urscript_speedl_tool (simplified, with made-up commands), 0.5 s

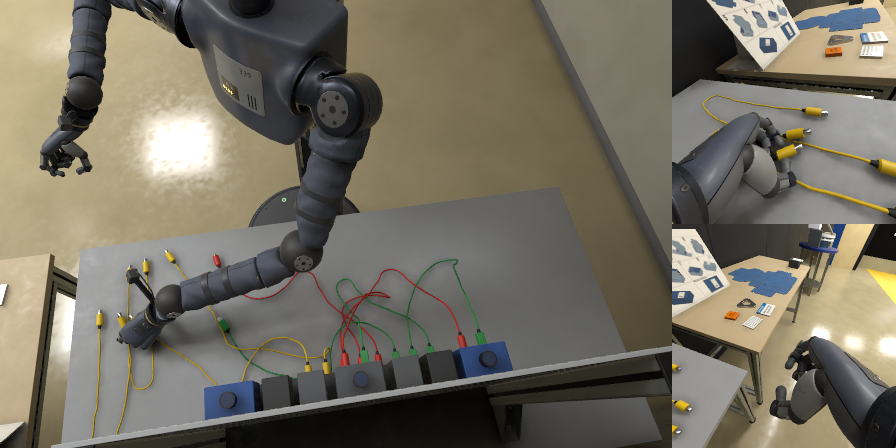R -651 930 545, 7 88 -47, -99 0 -15, 16, tips 17 25 106, 17 69 108, 6 44 74, -10 40 66, -21 39 60. L -499 1109 214, -33 91 27, 65 0 76, 9, tips 17 -30 106, 18 -65 108, 6 -43 74, -10 -40 66, -21 -39 60. Base. Camera 1108, 1 91 41, 100 -1 0

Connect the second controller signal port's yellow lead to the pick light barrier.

right: speedl(in_tool([0.000, 0.000, 0.000, 0.00, 0.00, 0.00]), a=5)
right: rq_move(211)
right: set_thumb([0.000, 0.000, 0.000])
right: set_index([0.000, 0.000, 0.000])
right: set_middle([0.000, 0.000, 0.000])
right: set_ring([0.000, 0.000, 0.000])
right: set_little([0.000, 0.000, 0.000])
left: speedl(in_tool([0.000, 0.000, 0.000, 0.00, 0.00, 0.00]), a=5)
left: rq_move(253)
left: set_thumb([0.000, -0.004, 0.000])
left: set_index([0.002, 0.011, 0.000])
left: set_middle([0.000, 0.000, 0.000])
left: set_ring([0.000, 0.000, 0.000])
left: set_little([0.000, 0.000, 0.000])
set_base([0.000, 0.000, 0.000])
